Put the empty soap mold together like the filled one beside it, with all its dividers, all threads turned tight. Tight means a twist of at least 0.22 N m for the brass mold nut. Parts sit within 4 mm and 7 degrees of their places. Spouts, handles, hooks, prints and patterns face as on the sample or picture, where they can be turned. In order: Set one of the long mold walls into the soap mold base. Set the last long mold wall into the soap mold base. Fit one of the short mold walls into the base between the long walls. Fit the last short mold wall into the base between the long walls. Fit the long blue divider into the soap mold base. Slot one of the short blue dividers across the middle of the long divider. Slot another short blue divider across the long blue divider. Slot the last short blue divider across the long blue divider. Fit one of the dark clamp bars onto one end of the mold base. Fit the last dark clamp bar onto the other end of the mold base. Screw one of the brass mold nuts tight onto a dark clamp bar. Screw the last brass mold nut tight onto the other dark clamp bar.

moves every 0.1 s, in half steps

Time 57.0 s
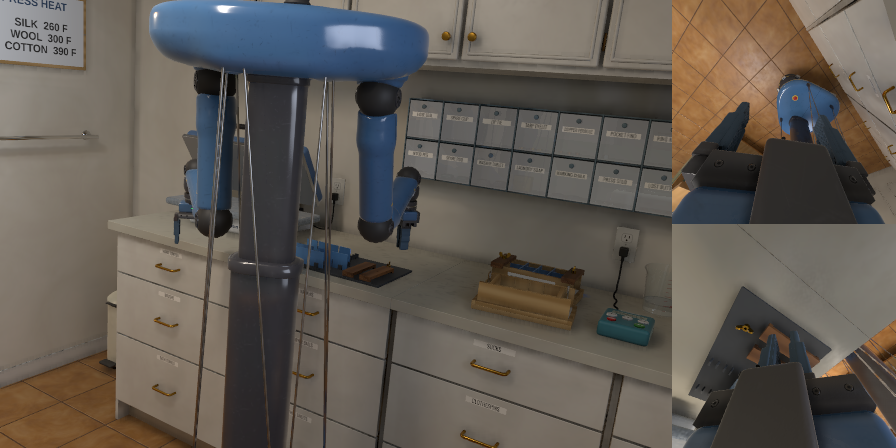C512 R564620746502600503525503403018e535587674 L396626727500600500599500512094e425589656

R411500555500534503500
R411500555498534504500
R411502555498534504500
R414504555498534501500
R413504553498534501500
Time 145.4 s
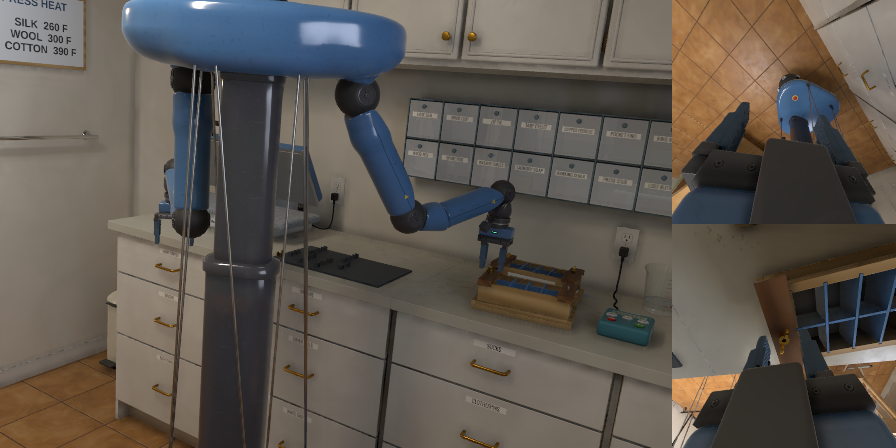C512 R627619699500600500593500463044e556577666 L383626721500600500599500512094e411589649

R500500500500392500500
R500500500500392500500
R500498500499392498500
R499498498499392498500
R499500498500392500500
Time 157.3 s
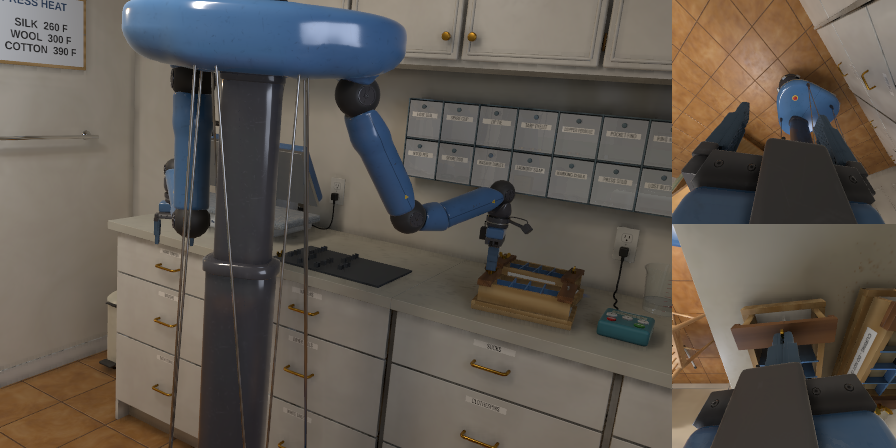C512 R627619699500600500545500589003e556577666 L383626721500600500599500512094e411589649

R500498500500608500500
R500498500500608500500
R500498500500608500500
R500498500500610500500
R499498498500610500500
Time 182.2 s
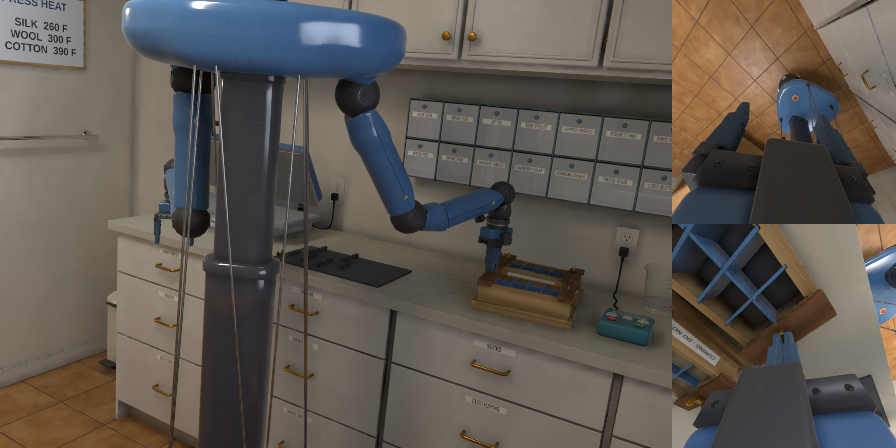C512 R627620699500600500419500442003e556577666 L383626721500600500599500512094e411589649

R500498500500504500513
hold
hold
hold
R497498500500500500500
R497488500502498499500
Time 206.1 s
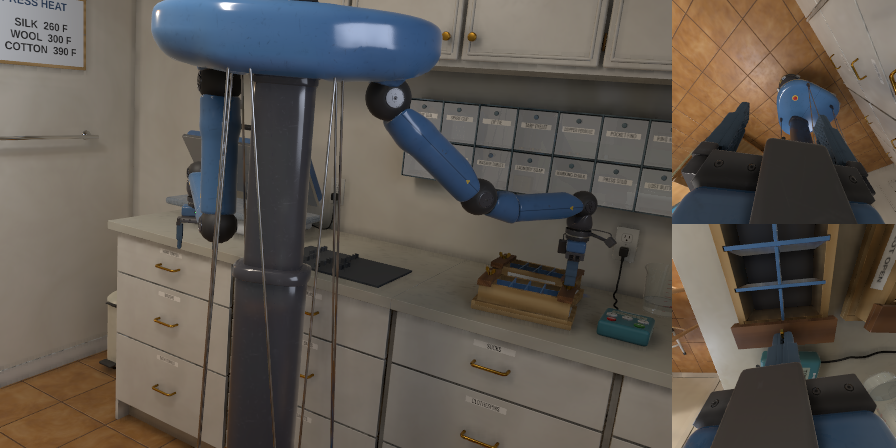C512 R677619675500600500543500590003e599558656 L402626714500600500599500512094e430589643

R500500500500608500500
R500500500500608500500
R500500500500608500500
R500500500500608500500
R500500500500610500500
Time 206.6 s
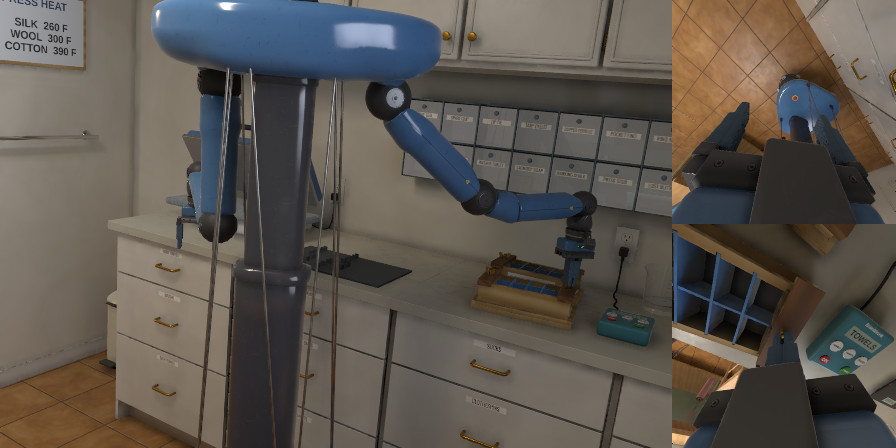C512 R677619675500600500600500509003e599559656 L402626714500600500599500512094e430589643

R500500500500610500500
R499500498500608500500
R499500498500608500500
R500500500500610500500
R500500500500610500500
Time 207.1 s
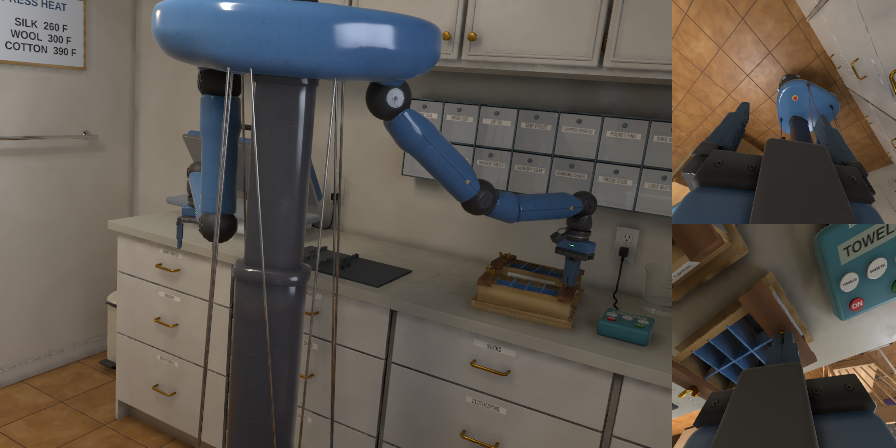C512 R677619675500600500558500419003e599559656 L402626714500600500599500512094e430589643

R500500500500608500500
R500500500500608500500
R500500500500608500500
R500500500500608500500
R500500500500610500500
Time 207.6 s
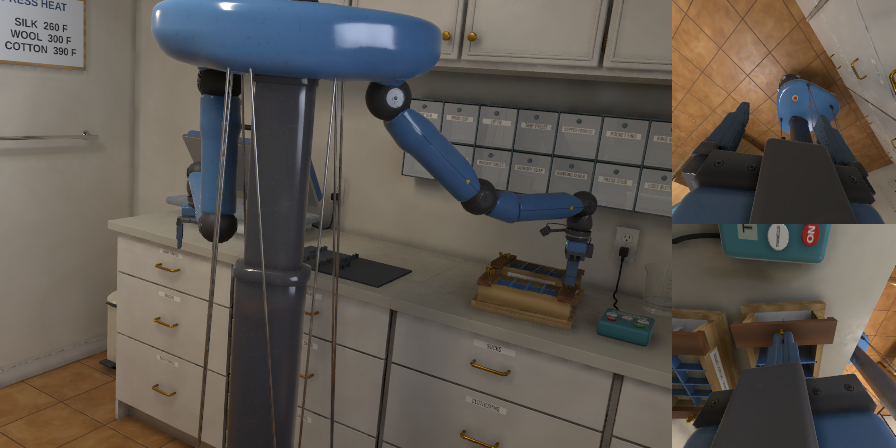C512 R677619674500600500460500408003e599558656 L402626714500600500599500512094e430589643

R500500500500610500500
R500500500500608500500
R500500500500608500500
R500500500500610500500
R500500500500608500500
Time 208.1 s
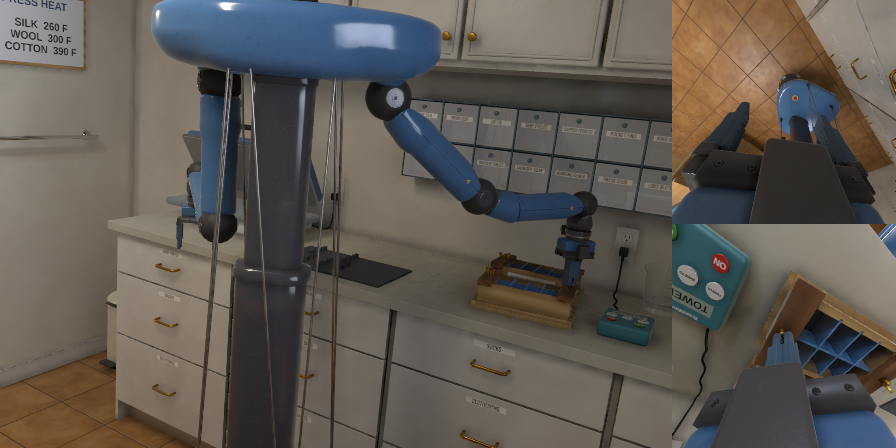C512 R677619674500600500401500488003e600558656 L402626714500600500599500512094e430589643

R500500500500608500500
R500500500500608500500
R500500500500608500500
R500500500500610500500
R500500500500602500500
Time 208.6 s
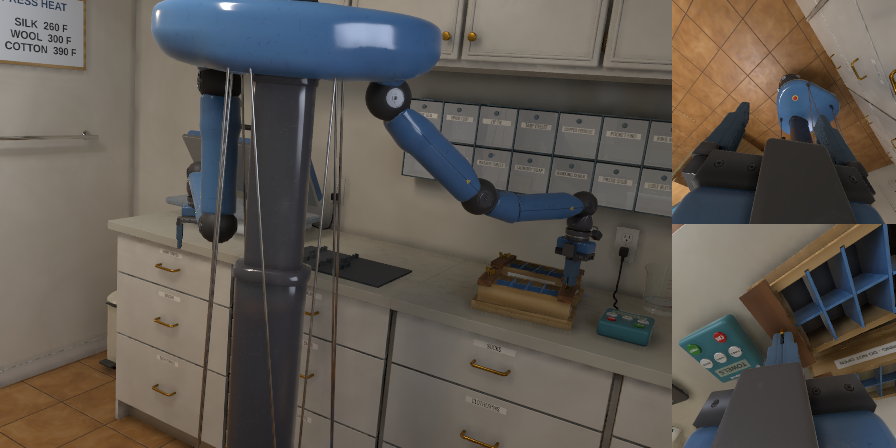C512 R677619674500600500438500579003e599558656 L402626714500600500599500512094e430589643

R500500500500562500500
R500500500500522500500
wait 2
R500500500500500500540
R500500500500500500540
R500500500500500500540
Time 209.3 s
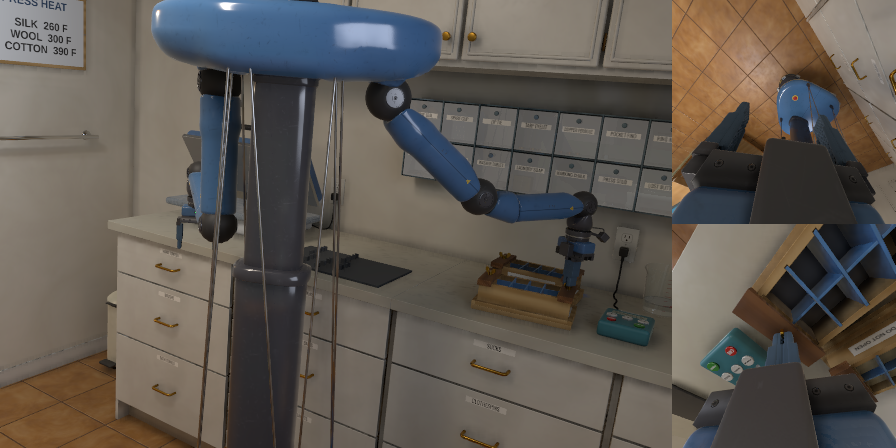C512 R677619674500600500454500589003e599558656 L402626714500600500599500512094e430589643

R500500500500498500540
R500500500500498500539
hold
hold
hold
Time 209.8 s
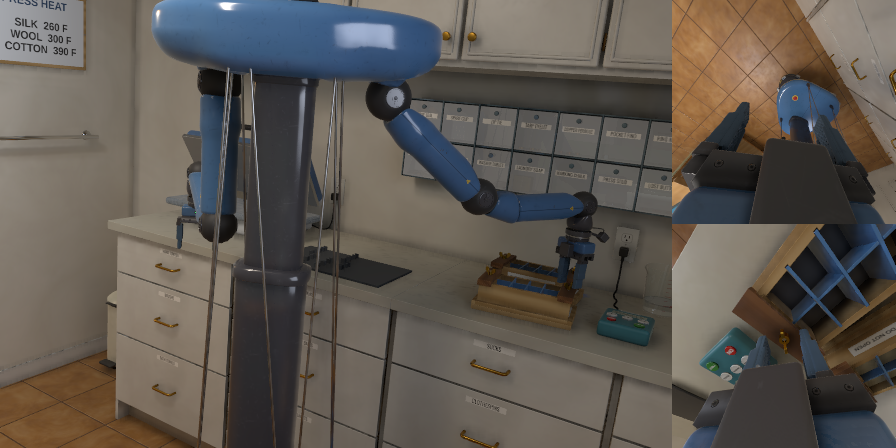C512 R677619675500600500453500588045e599558656 L402626714500600500599500512094e430589643

R500498500500494500500
R500498500500456500500
R500500500500414500500
R499500498500394500500
R500498500500392500500
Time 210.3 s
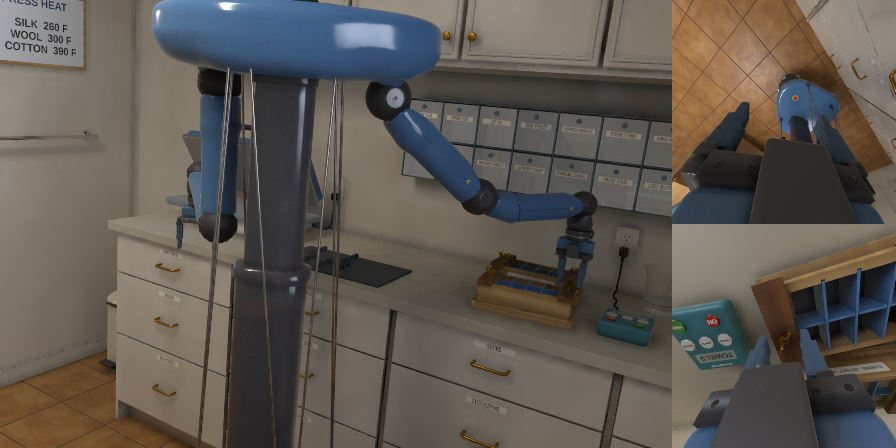C512 R677619674500600500414500551045e599558656 L402626714500600500599500512094e430589643

R500498500500392500500
R500500500500390500500
R499500498500392500500
R500500500500392500500
R500500500500392500500
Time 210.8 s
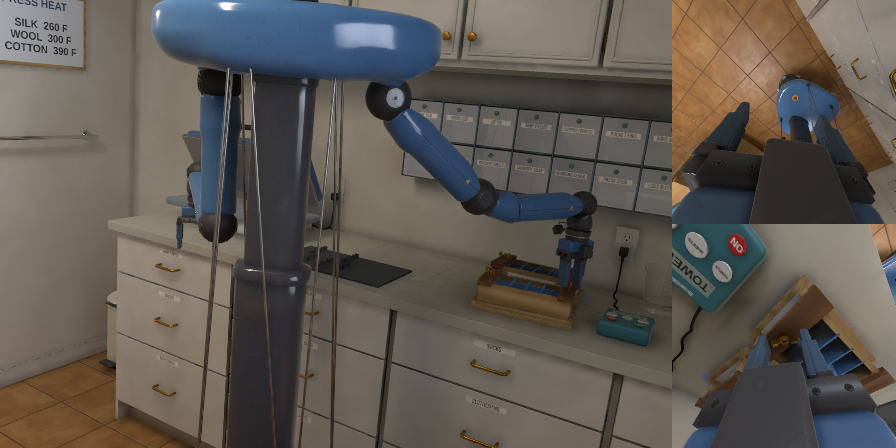C512 R677619674500600500417500444045e599558656 L402626714500600500599500512094e430589643

R498500501500392500500
R497500500500392500500
R500498500500392500500
R500498500500392500500
R500500500500392500500
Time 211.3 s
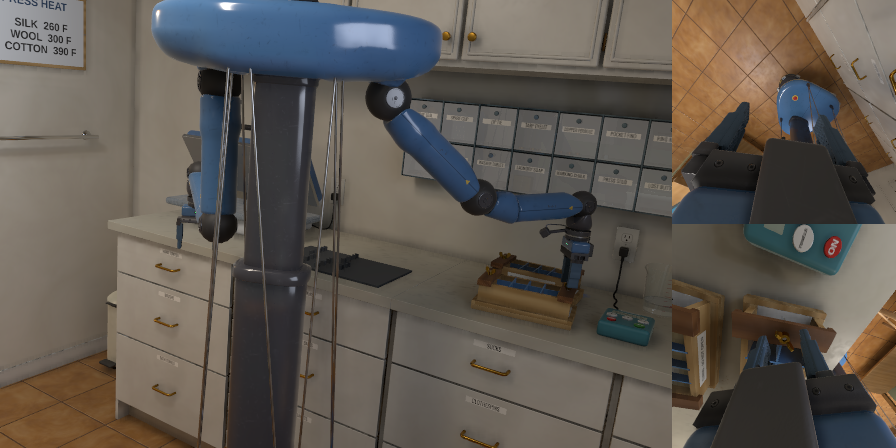C512 R677619675500600500506500400045e599559656 L402626714500600500599500512094e430589643

R499500498500392500500
R500500500500392500500
R500500500500392500500
R500498500500392500500
R500498500498392501500
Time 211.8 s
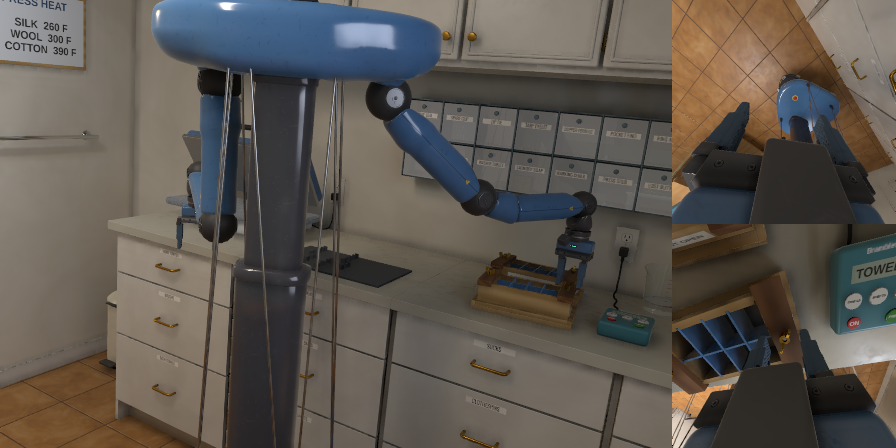C512 R677619675500600500589500454045e599559656 L402626714500600500599500512094e430589643

R500500500500392500500
R500500500500390500500
R499500498500392500500
R500498500500392500500
R500500500500392500500
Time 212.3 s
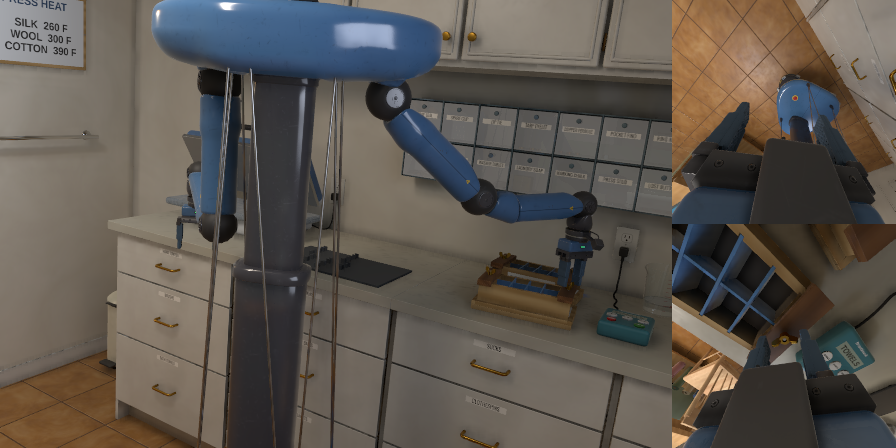C512 R677619675500600500585500553045e599558656 L402626714500600500599500512094e430589643

R500500500500392500500
R500500500500392500500
R500498500500392500500
R500498500500398500500
R500500500500438500500
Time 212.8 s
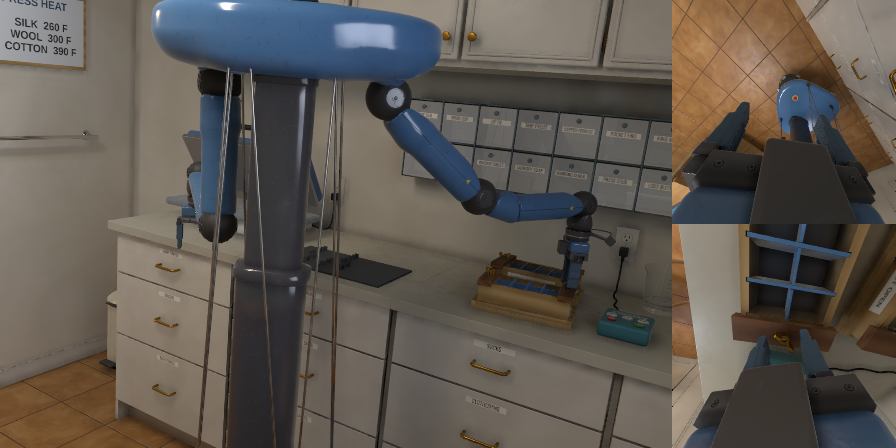C512 R677619675500600500504500600045e599558656 L402626714500600500599500512094e430589643

R500500500500478500500
hold
hold
R499500498502502499460
R499500498502502499460
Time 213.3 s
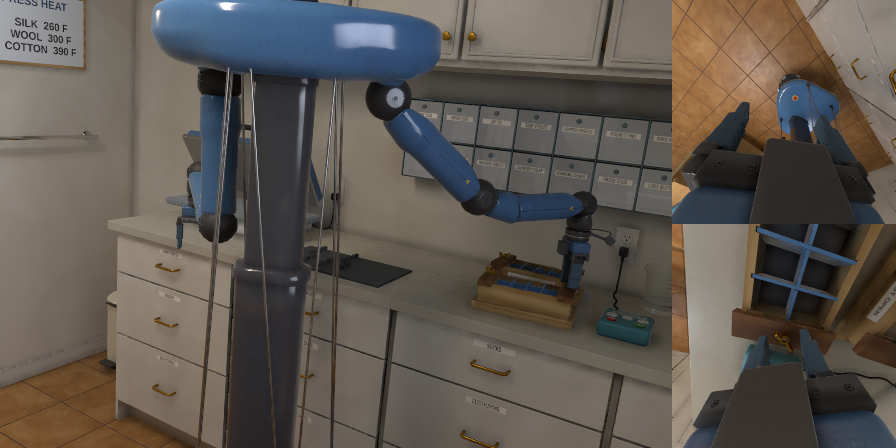C512 R677619675500600500500500600045e599559656 L402626714500600500599500512094e430589643

R500500500500500500460
hold
R500498500500500500460
R499500498500500500472
R500500500
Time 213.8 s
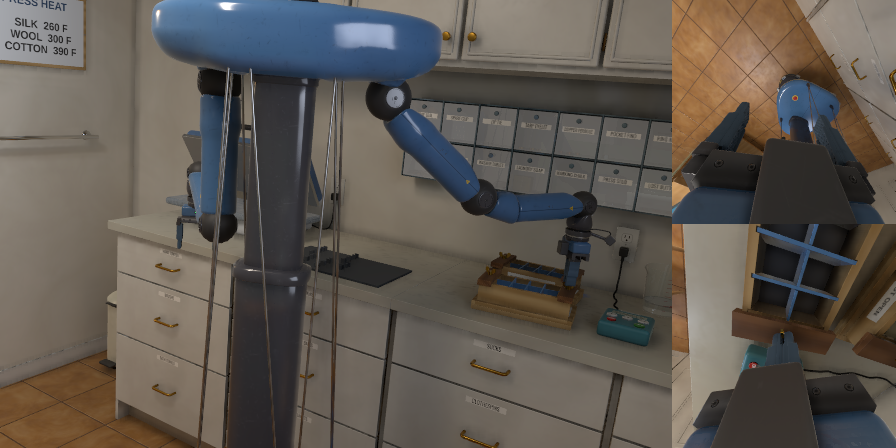C512 R677619675500600500500500600004e599559656 L402626714500600500599500512094e430589643

hold
R500500500500508500500
R500500500500546500500
R500500500500586500500
R500500500500604500500
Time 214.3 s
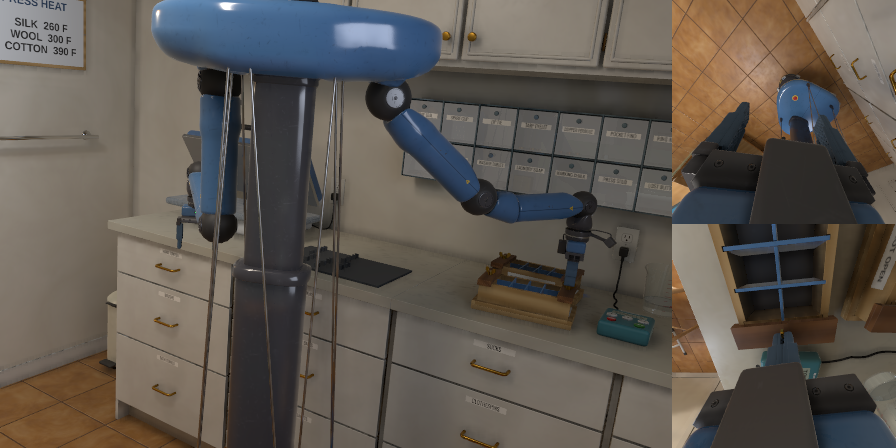C512 R677619675500600500543500590003e599559656 L402626714500600500599500512094e430589643

R500500500500608500500
R500500500500610500500
R500500500500610500500
R499500498500608500500
R499500498500608500500
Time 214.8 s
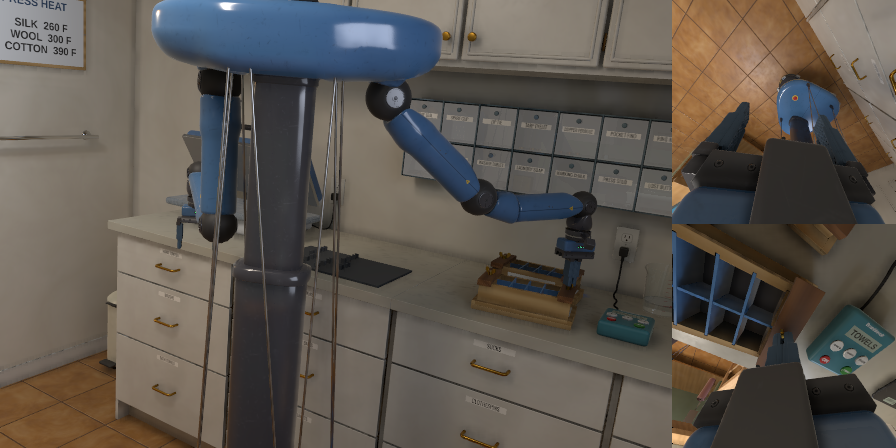C512 R677619675500600500598500519003e599559656 L402626714500600500599500512094e430589643

R499500498500608500500
R499500498500608500500
R499500498500610500500
R499500498500610500500
R499500498500608500500
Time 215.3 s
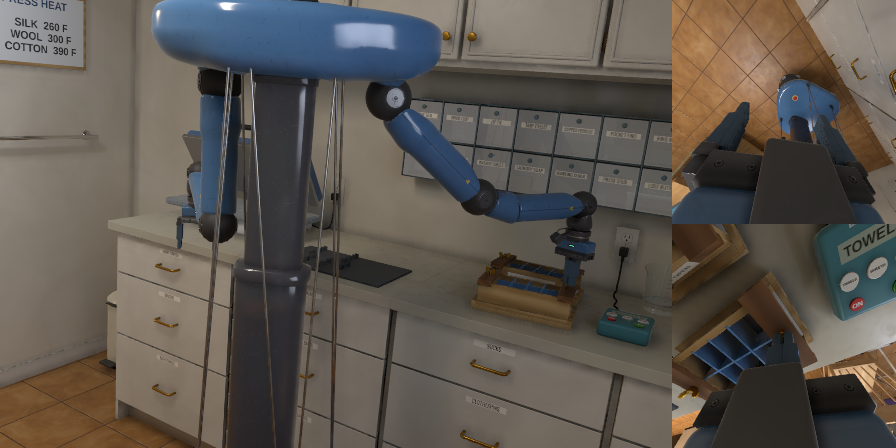C512 R677619675500600500558500419003e599559656 L402626714500600500599500512094e430589643

R499500498500608500500
R500500500500608500500
R500500500500608500500
R499500498500608500500
R499500498500610500500
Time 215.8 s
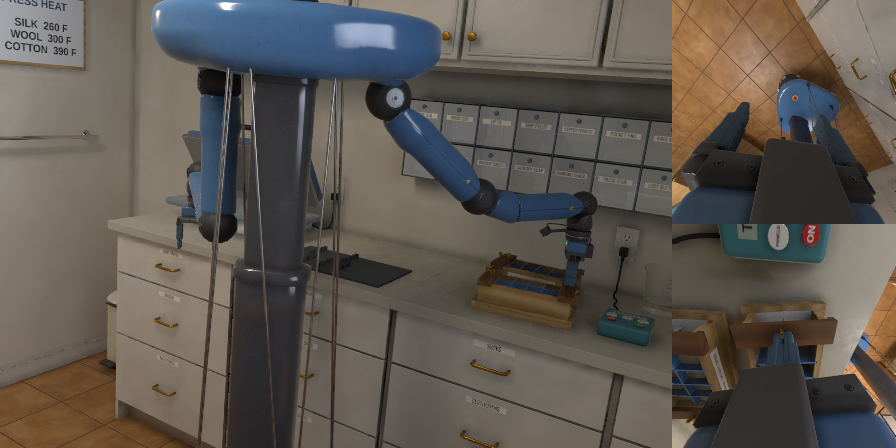C512 R677619674500600500470500405003e599558656 L402626714500600500599500512094e430589643

R499500498500610500500
R500500500500608500500
R500500500500608500500
R500500500500608500500
R500500500500608500500
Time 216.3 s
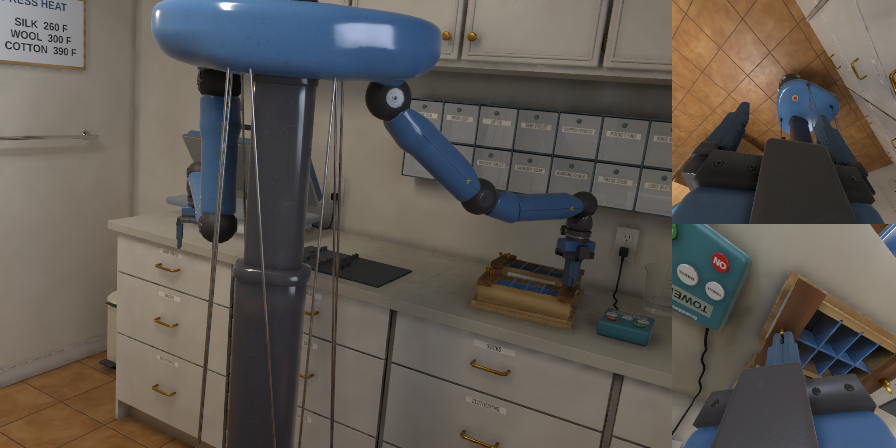C512 R677619674500600500403500477003e600558656 L402626714500600500599500512094e430589643

R500500500500610500500
R500500500500610500500
R500500500500608500500
R500500500500608500500
R500500500500602500500
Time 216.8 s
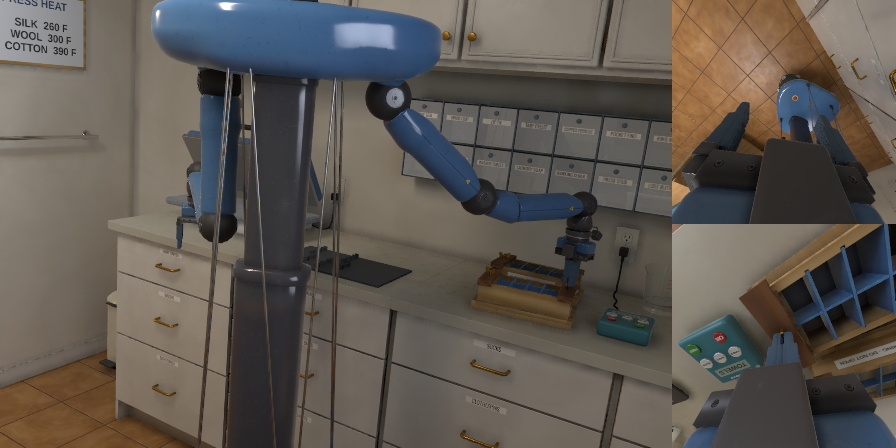C512 R677619674500600500438500579003e599558656 L402626714500600500599500512094e430589643

R500500500500564500500
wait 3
R500500500500500500540
R500500500500500500540
R500500500500500500540
R500500500500500500540
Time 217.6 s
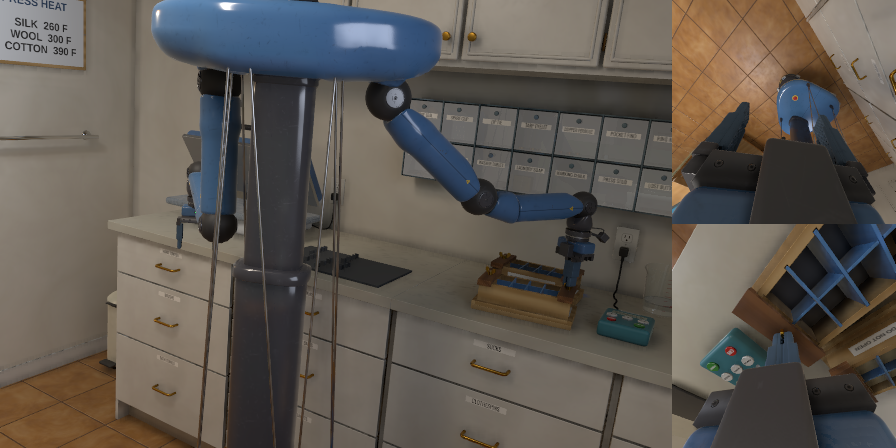C512 R677619674500600500454500589009e599558656 L402626714500600500599500512094e430589643

R500500500500500500540
R500500500500500500528
hold
R499498498
R499498498500474500500
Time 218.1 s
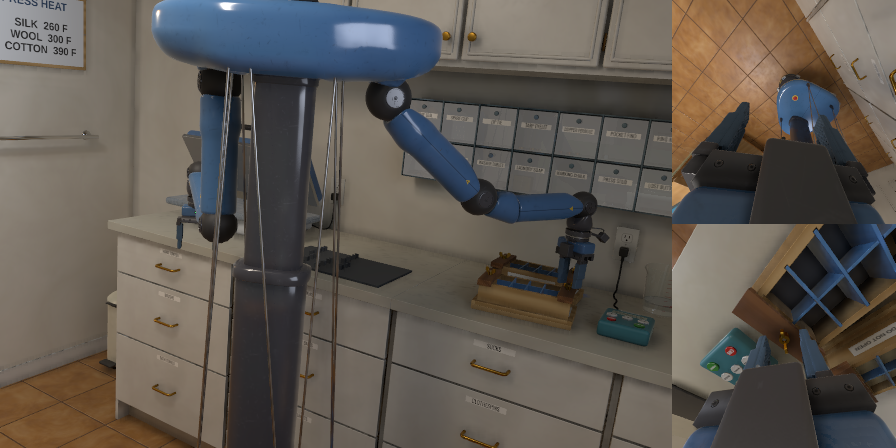C512 R677619674500600500454500589044e599558656 L402626714500600500599500512094e430589643

R500500500500432500500
R500500500500402500500
R500500500500392500500
R500500500500392500500
R500498500500392500500
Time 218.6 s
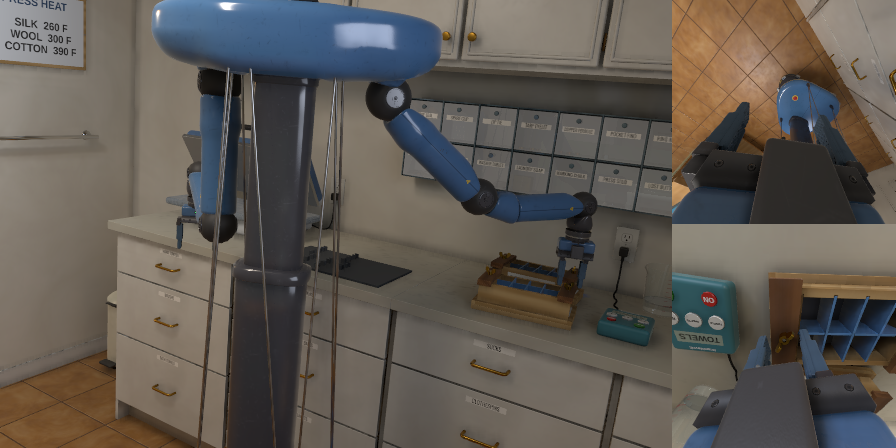C512 R677620674500600500401500513044e599558656 L402626714500600500599500512094e430589643

R500498500500392500500
R500500500500392500500
R500500500500392500500
R500498500500392500500
R499498498500392500500
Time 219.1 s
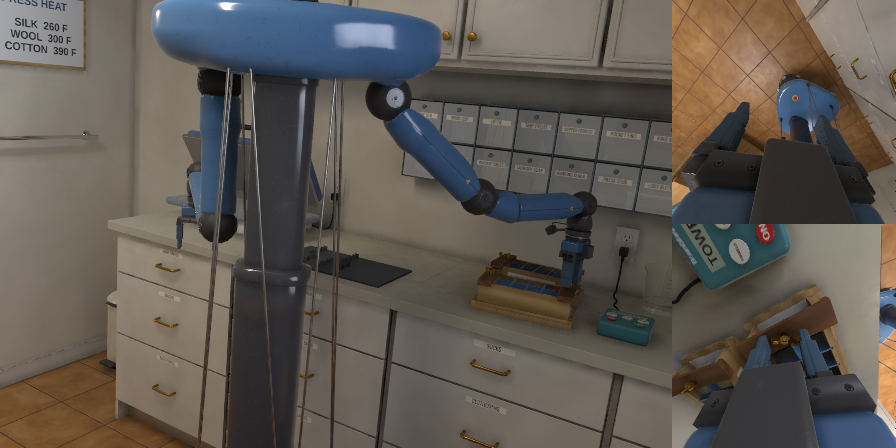C512 R677619675500600500431500428044e599558656 L402626714500600500599500512094e430589643

R499500498500392500500
R500500500500392500500
R500500500500392500500
R500500500500390500500
R500500500500392500500
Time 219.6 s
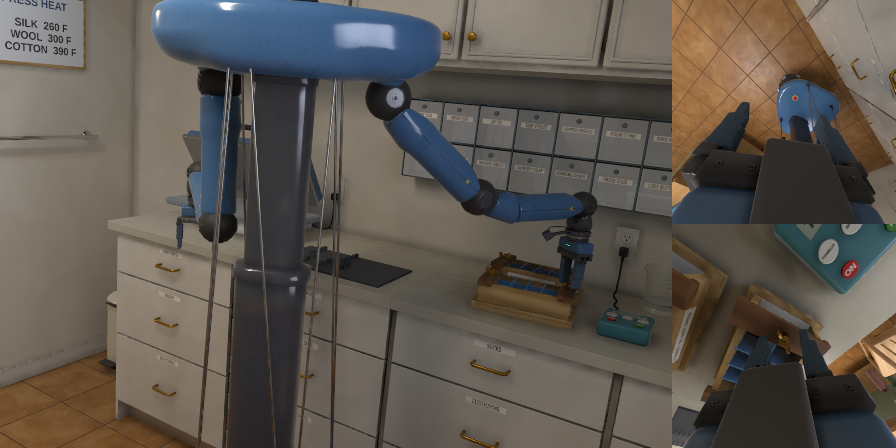C512 R677619674500600500536500407044e599559656 L402626714500600500599500512094e430589643

R500498500500392500500
R500498500500392500500
R499500498500392500500
R497500500500392500500
R498500501500392500500
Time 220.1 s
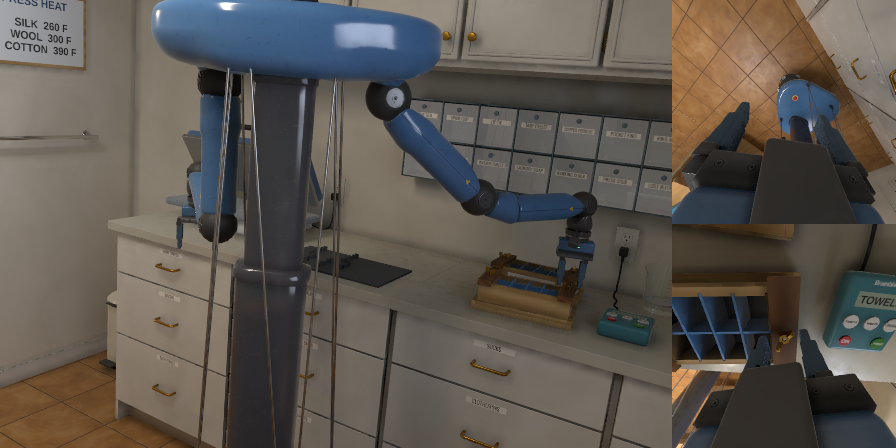C512 R677619674500600500599500483044e599559655 L402626714500600500599500512094e430589643

R500500500500392500500
R500498500500390500500
R500498500500392500500
R500500500499392498500
R500500500499392498500
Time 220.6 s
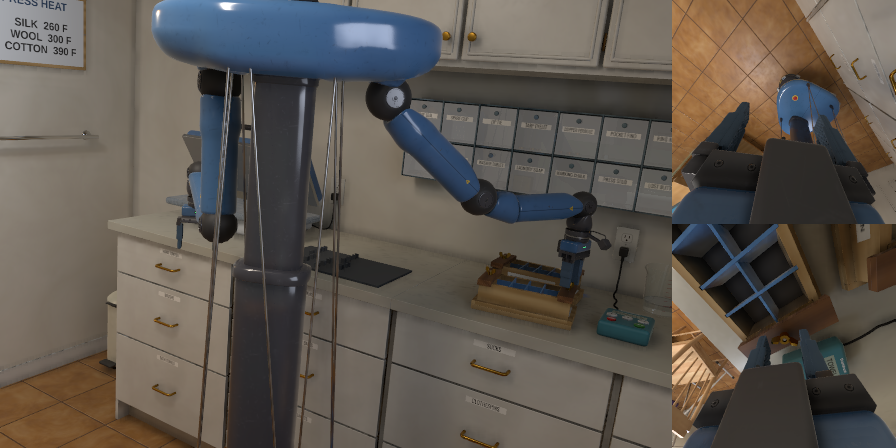C512 R677619674500600500565500576044e599559656 L402626714500600500599500512094e430589643

R500500500500392500500
R500498500500390500500
R500500500500416500500
R500500500500460500500
hold
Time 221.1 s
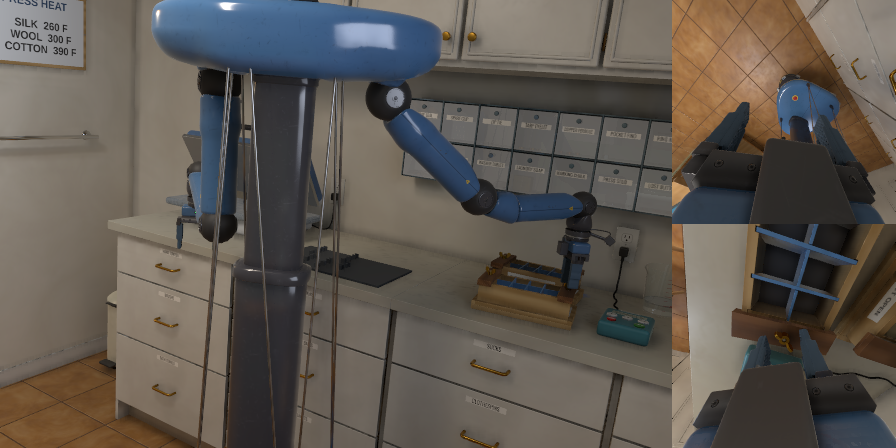C512 R677619675500600500500500600044e599559656 L402626714500600500599500512094e430589643

hold
hold
R499500498500502500460
R499500498500500500460
R500500500500500500460
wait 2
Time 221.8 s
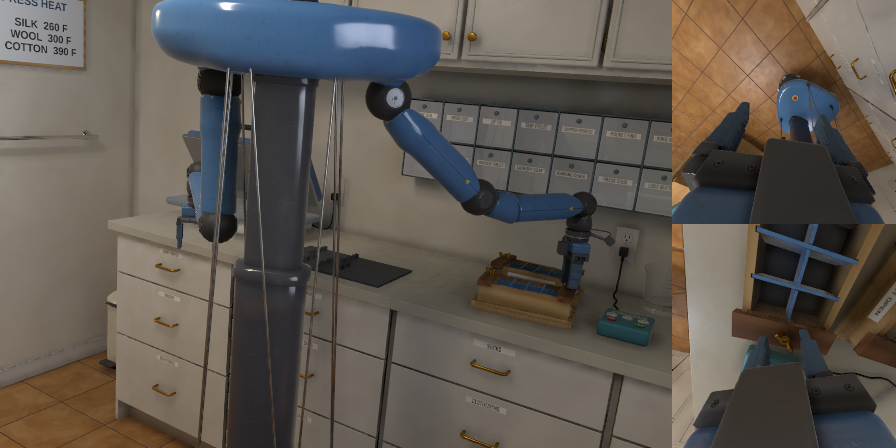C512 R677619674500600500501500600044e599559656 L402626714500600500599500512094e430589643

hold
R500498500500500500462
hold
hold
hold
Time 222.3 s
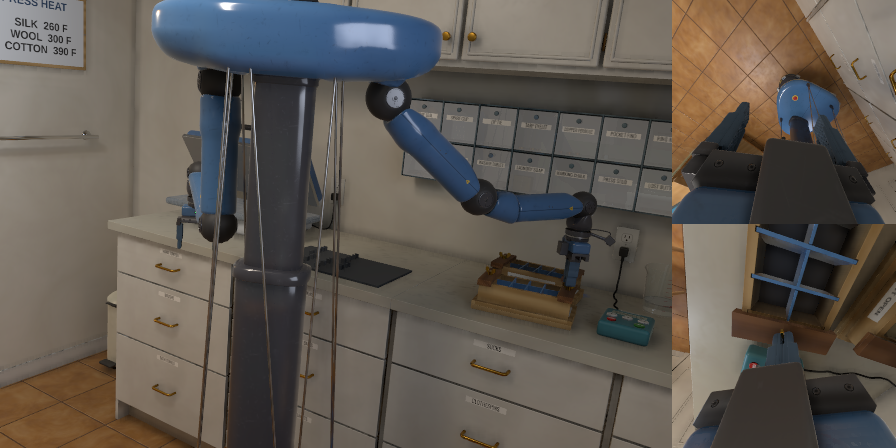C512 R677619675500600500501500600003e599559656 L402626714500600500599500512094e430589643

R500500500500524500500
R500500500500568500500
R500500500500598500500
R500500500500608500500
R499500498500608500500
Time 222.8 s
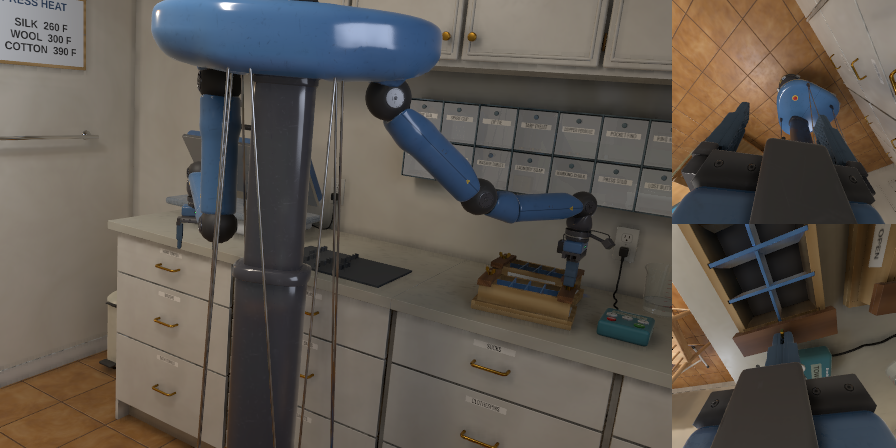C512 R677619675500600500553500585003e599558656 L402626714500600500599500512094e430589643

R499500498500608500500
R499500498500610500500
R499500498500608500500
R499500498500608500500
R499500498500610500500
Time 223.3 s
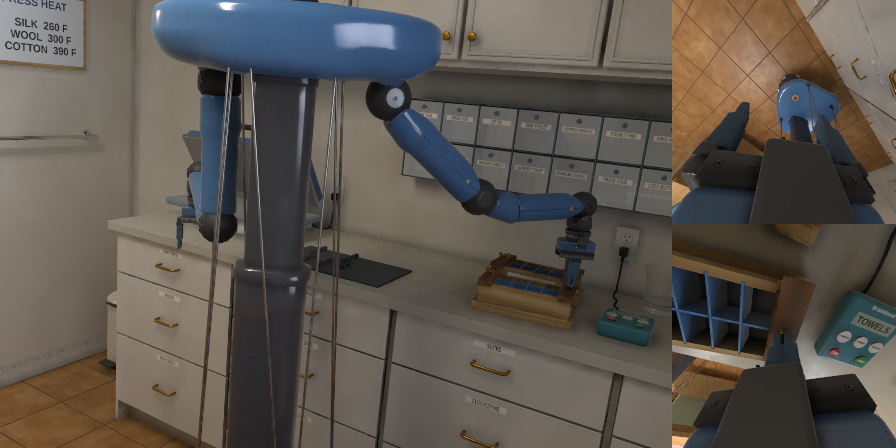C512 R677619675500600500600500498003e599558656 L402626714500600500599500512094e430589643

R499500498500608500500
R499500498500608500500
R499500498500610500500
R499500498500608500500
R499500498500608500500
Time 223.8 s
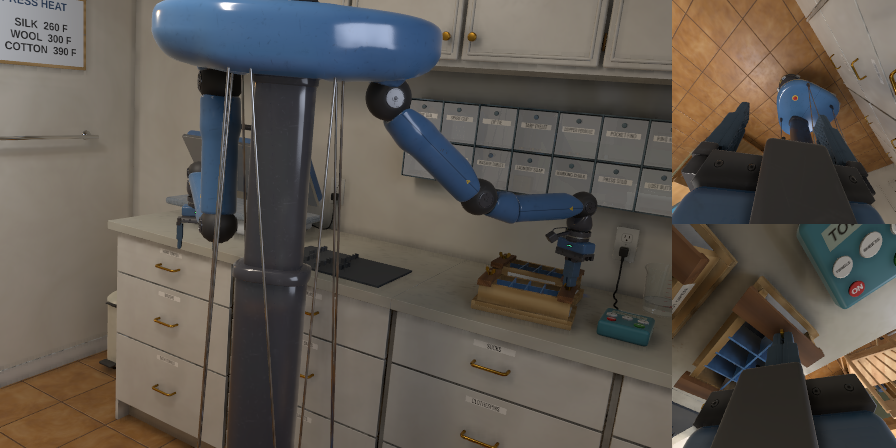C512 R677619675500600500540500409003e599558656 L402626714500600500599500512094e430589643

R499500498500608500500
R499500498500610500500
R499500498500610500500
R499500498500608500500
R499500498500608500500
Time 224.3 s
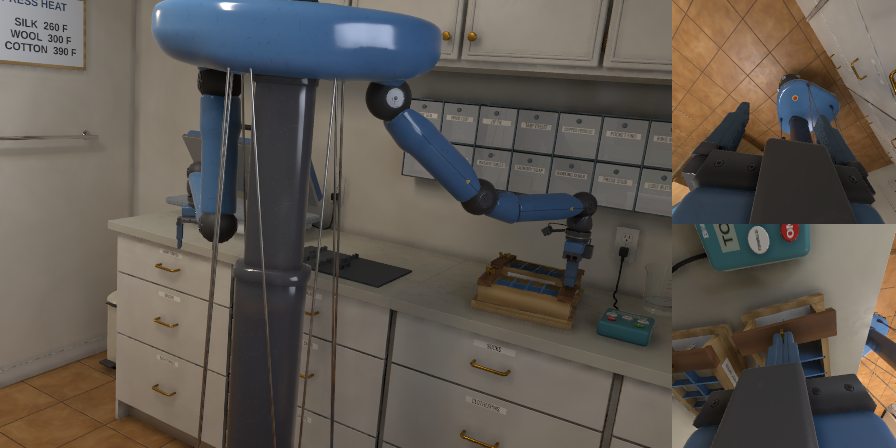C512 R677620674500600500442500419003e599558656 L402626714500600500599500512094e430589643

R499500498500608500500
R500500500500608500500
R500500500500610500500
R500500500500610500500
R500500500500608500500
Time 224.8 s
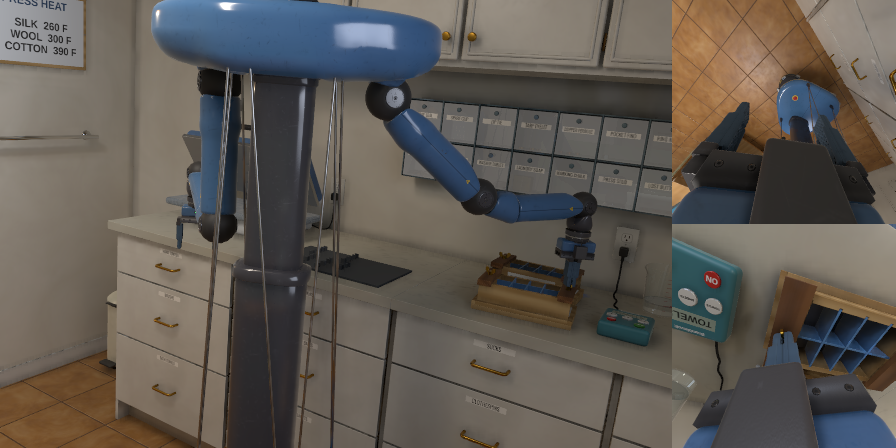C512 R677620674500600500400500509003e599558656 L402626714500600500599500512094e430589643

R500500500500608500500
R500500500500608500500
R500500500500608500500
R500500500500584500500
R500500500500540500500
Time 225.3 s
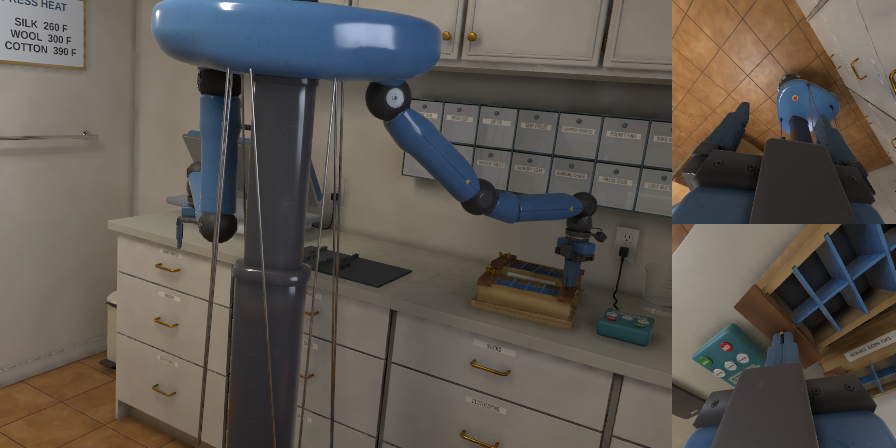C512 R677620674500600500450500586003e599558656 L402626714500600500599500512094e430589643

R500500500500510500500
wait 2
R500500500500500500540
R500500500500500500540
R500500500500500500540
R500500500500500500540
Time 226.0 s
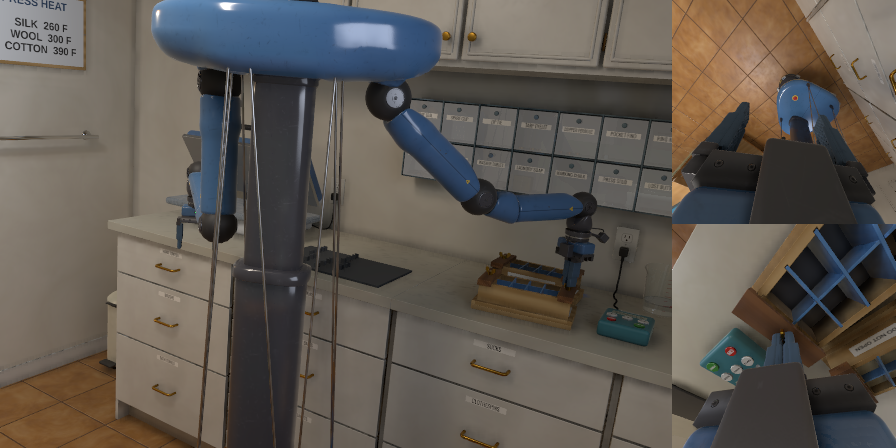C512 R677620675500600500454500589013e599558656 L402626714500600500599500512094e430589643

R500498500500500500531
hold
hold
R499500498
R499500498500478500500
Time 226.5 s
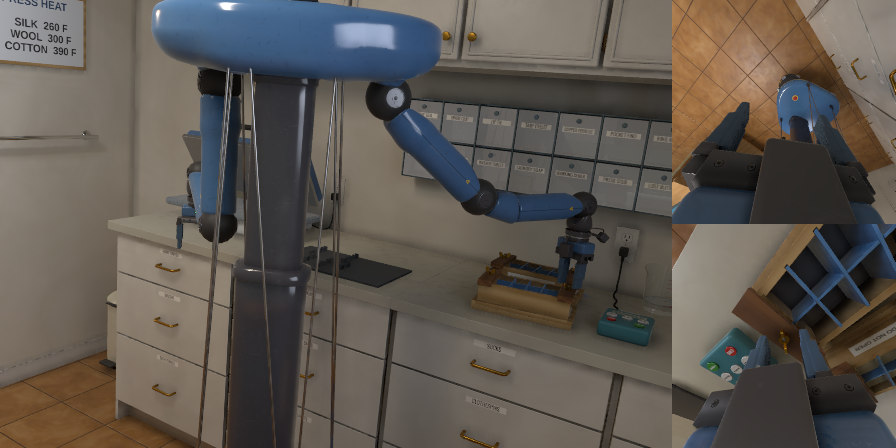C512 R677619674500600500454500589044e599559656 L402626714500600500599500512094e430589643

R500500500500438500500
R500500500500410500500
R500500500500402500500
R500500500500400500500
R500498500500400500500
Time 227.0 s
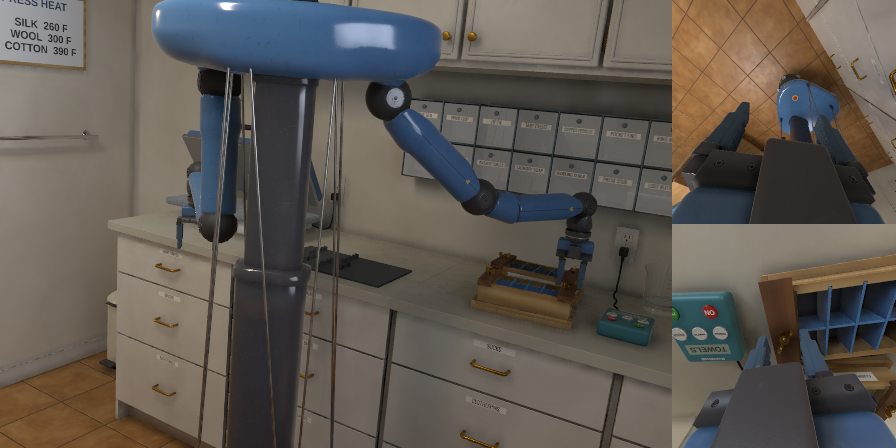C512 R677620674500600500408500539044e599558656 L402626714500600500599500512094e430589643

R500498500500402500500
R500500500500402500500
R500500500500400500500
R500498500500400500500
R499498498500402500500
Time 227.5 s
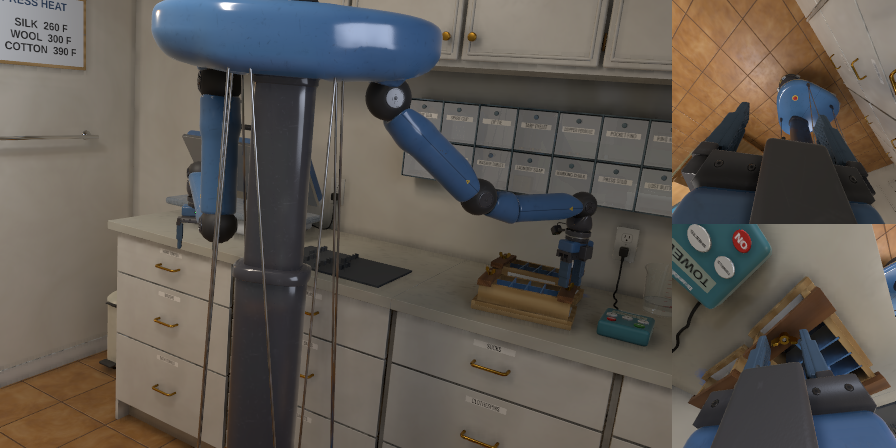C512 R677619675500600500420500440044e599558656 L402626714500600500599500512094e430589643

R499500498500402500500
R500500500500400500500
R500500500500400500500
R500500500500424500500
R500500500500464500500
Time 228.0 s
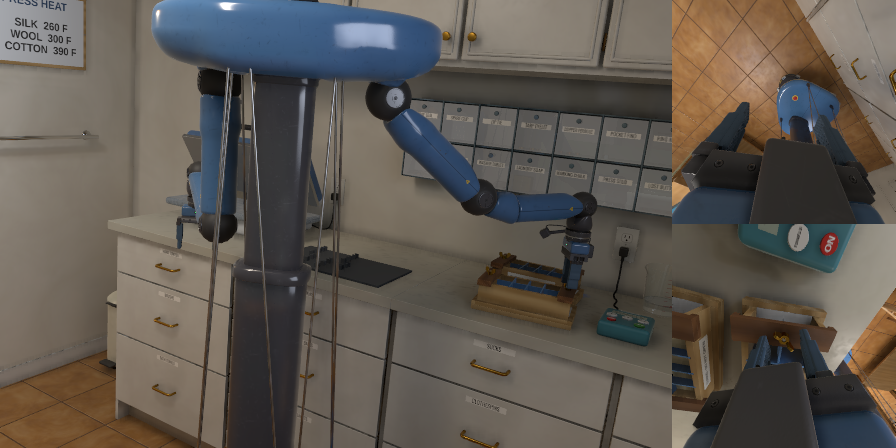C512 R677620674500600500495500400044e599559656 L402626714500600500599500512094e430589643

hold
hold
R498500501500502500460
R500500500500500500460
R499498498500500500460
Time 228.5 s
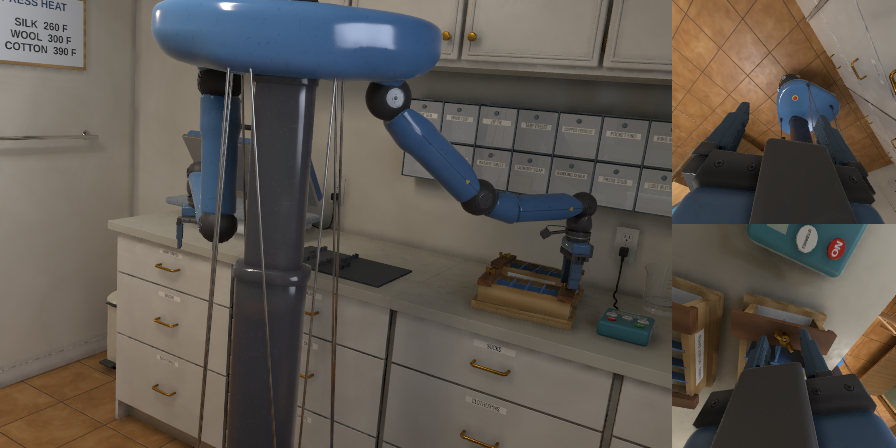C512 R677620675500600500499500400044e599559656 L402626714500600500599500512094e430589643

R499498498
R500500500500500500462
hold
hold
hold
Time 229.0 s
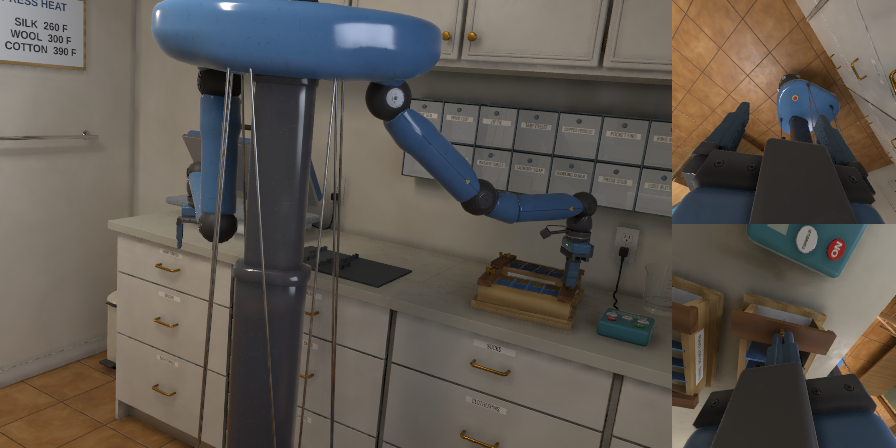C512 R677620675500600500499500400003e599559656 L402626714500600500599500512094e430589643

R500500500500508500500
R499500498500544500500
R499500498500580500500
R500500500500598500500
R500500500500602500500
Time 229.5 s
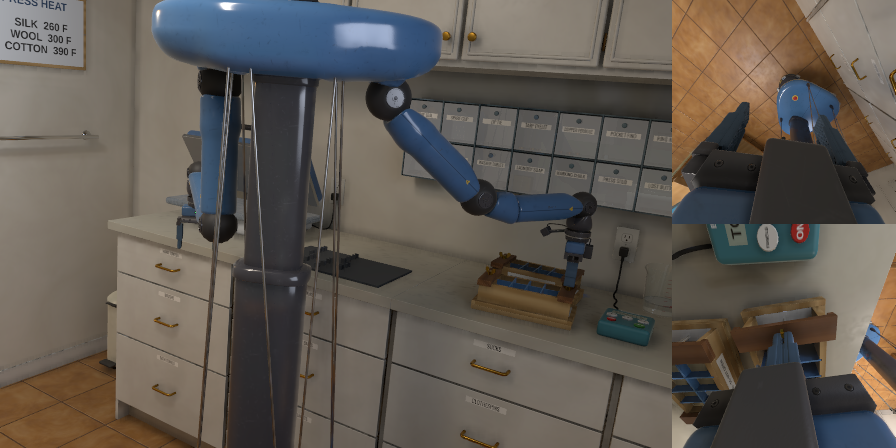C512 R677620674500600500450500413003e599559656 L402626714500600500599500512094e430589643

R500500500500602500500
R500500500500600500500
R500500500500584500500
R500500500500562500500
R500500500500536500500
